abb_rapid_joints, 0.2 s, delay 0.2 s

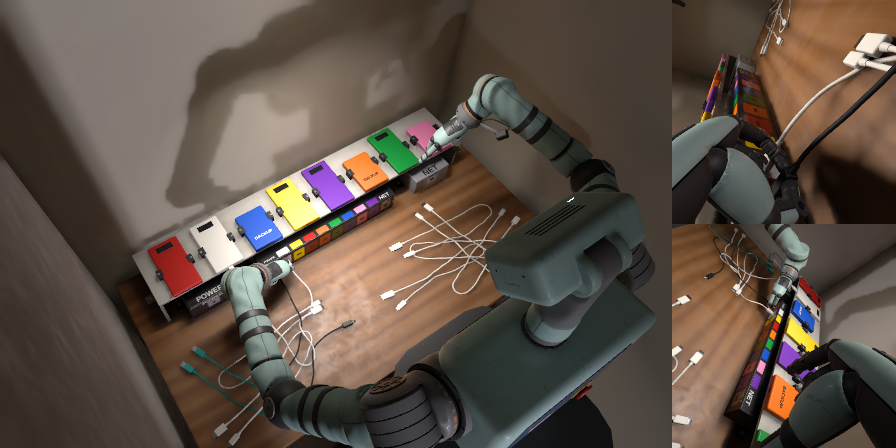R joints 41 54 -16 93 120 -102 -16, 497 -267 1046, 8 -2 -100, 25 97 0, 61, tips 13 -11 103, 13 89 104, 5 37 62. L joints 31 25 -16 69 92 -76 -67, 536 179 826, 32 -8 -94, -6 99 -11, 2, tips 15 -28 90, 17 -48 91, 6 -39 52. Torso joints 318. Base. Camera -61 446 2074, 44 -32 -84, -56 -83 2
T_ROB_R: MoveAbsJ [41.2,53.9,-16.4,92.8,119.9,-101.7,-15.9], vmax, fine, tool0;
T_ROB_R: g_MoveTo 60.8;
T_ROB_R: Set_thumb [12.7,-10.6,103.2];
T_ROB_R: Set_index [13.2,88.8,103.9];
T_ROB_R: Set_middle [5.4,36.7,62.4];
T_ROB_L: MoveAbsJ [31.3,25.2,-16.1,68.5,92.3,-75.7,-66.5], vmax, fine, tool0;
T_ROB_L: g_MoveTo 2.2;
T_ROB_L: Set_thumb [14.8,-28.3,89.9];
T_ROB_L: Set_index [17.0,-47.7,90.8];
T_ROB_L: Set_middle [5.5,-38.6,51.9];
Set_torso [317.6];
Set_base [0.0,0.0,0.0];

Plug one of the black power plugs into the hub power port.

T_ROB_R: MoveAbsJ [41.3,53.9,-16.4,92.6,119.8,-101.7,-15.9], vmax, fine, tool0;
T_ROB_R: g_MoveTo 60.5;
T_ROB_R: Set_thumb [12.6,-10.3,103.3];
T_ROB_R: Set_index [13.8,89.0,104.3];
T_ROB_R: Set_middle [5.4,36.7,62.5];
T_ROB_L: MoveAbsJ [32.2,24.9,-16.0,66.9,92.6,-75.7,-67.3], vmax, fine, tool0;
T_ROB_L: g_MoveTo 0.0;
T_ROB_L: Set_thumb [16.1,-40.1,84.4];
T_ROB_L: Set_index [17.3,-37.1,84.1];
T_ROB_L: Set_middle [5.5,-37.6,52.9];
